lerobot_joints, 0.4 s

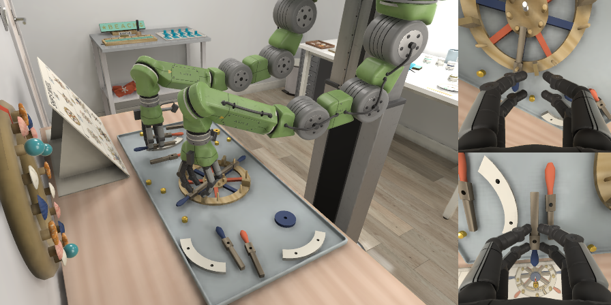R joints 2 21 49 37 130 134 43, 617 -215 57, 1 0 -100, 9 100 0, 7, tips 19 -11 146, 18 12 146, -18 14 146, -18 -15 146. L joints -13 18 48 45 122 145 78, 589 85 72, 0 0 -100, -56 83 0, 24, tips 18 20 147, 18 -20 147, -18 -20 146, -18 20 146. Torso joints 656. Base. Camera 881 722 630, -43 -72 -54, -87 50 3
{"right_j1.pos": 1.7, "right_j2.pos": 20.8, "right_j3.pos": 48.6, "right_j4.pos": 37.1, "right_j5.pos": 129.9, "right_j6.pos": 134.4, "right_j7.pos": 43.3, "right_grip.pos": 5, "right_thumb_x.pos": 18.5, "right_thumb_y.pos": -10.9, "right_thumb_z.pos": 146.1, "right_index_x.pos": 18.4, "right_index_y.pos": 11.8, "right_index_z.pos": 146.0, "right_middle_x.pos": -18.4, "right_middle_y.pos": 13.9, "right_middle_z.pos": 146.4, "right_ring_x.pos": -18.4, "right_ring_y.pos": -14.8, "right_ring_z.pos": 146.0, "left_j1.pos": -12.5, "left_j2.pos": 18.1, "left_j3.pos": 48.2, "left_j4.pos": 45.2, "left_j5.pos": 122.0, "left_j6.pos": 145.2, "left_j7.pos": 78.5, "left_grip.pos": 19, "left_thumb_x.pos": 18.5, "left_thumb_y.pos": 20.2, "left_thumb_z.pos": 146.7, "left_index_x.pos": 18.4, "left_index_y.pos": -20.1, "left_index_z.pos": 146.9, "left_middle_x.pos": -18.4, "left_middle_y.pos": -20.4, "left_middle_z.pos": 146.4, "left_ring_x.pos": -18.4, "left_ring_y.pos": 20.0, "left_ring_z.pos": 146.4, "t1.pos": 655.8, "forward.pos": 0.0, "left.pos": 0.0, "turn_left.pos": 0.0}

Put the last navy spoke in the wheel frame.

{"right_j1.pos": -6.1, "right_j2.pos": 11.4, "right_j3.pos": 54.8, "right_j4.pos": 46.2, "right_j5.pos": 120.0, "right_j6.pos": 147.4, "right_j7.pos": 72.3, "right_grip.pos": 0, "right_thumb_x.pos": 18.5, "right_thumb_y.pos": 0.0, "right_thumb_z.pos": 141.0, "right_index_x.pos": 18.4, "right_index_y.pos": -4.2, "right_index_z.pos": 138.8, "right_middle_x.pos": -18.4, "right_middle_y.pos": -3.3, "right_middle_z.pos": 138.9, "right_ring_x.pos": -18.4, "right_ring_y.pos": 1.8, "right_ring_z.pos": 138.6, "left_j1.pos": -1.8, "left_j2.pos": 16.0, "left_j3.pos": 49.4, "left_j4.pos": 46.8, "left_j5.pos": 121.1, "left_j6.pos": 146.7, "left_j7.pos": 95.0, "left_grip.pos": 19, "left_thumb_x.pos": 18.5, "left_thumb_y.pos": 20.3, "left_thumb_z.pos": 146.7, "left_index_x.pos": 18.4, "left_index_y.pos": -20.2, "left_index_z.pos": 146.9, "left_middle_x.pos": -18.4, "left_middle_y.pos": -20.2, "left_middle_z.pos": 146.4, "left_ring_x.pos": -18.4, "left_ring_y.pos": 20.0, "left_ring_z.pos": 146.4, "t1.pos": 656.1, "forward.pos": -0.1, "left.pos": 0.0, "turn_left.pos": 0.0}
